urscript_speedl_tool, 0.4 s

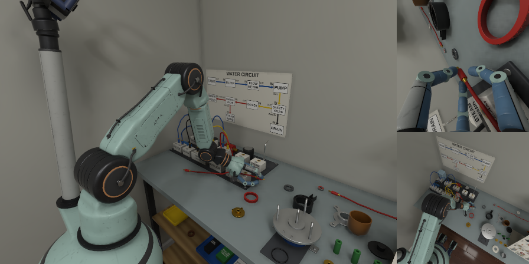R 234 543 772, 86 50 -13, -29 67 68, 24, tips 0 -20 147, 17 10 147, -17 10 147. Base. Camera 590, -2 38 93, 100 5 0

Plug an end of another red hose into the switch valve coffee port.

speedl(in_tool([0.001, 0.000, -0.001, 0.00, 0.00, 0.00]), a=5)
rq_move(255)
set_thumb([0.000, 0.016, 0.000])
set_index([-0.014, -0.006, 0.000])
set_middle([0.015, -0.009, 0.000])
set_base([0.000, 0.000, 0.000])
